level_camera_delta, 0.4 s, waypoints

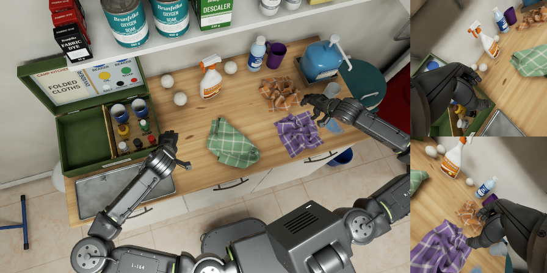R 408 975 493, -2 100 3, -42 -4 91, 53, tips 13 7 105, 18 72 106, 3 72 105, -11 73 102, -24 74 92. L -103 955 337, 1 99 10, -6 10 -99, 44, tips 13 -11 105, 18 -68 105, 3 -68 105, -10 -68 102, -23 -70 92. Base. Camera 2077, 1 93 37, 100 -1 0

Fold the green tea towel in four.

R500500500500500500501t500500500i500500500m500500500r500500500l500500500 L511508512500501500494t500493500i500503500m500502500r500503500l500503500 B500500500
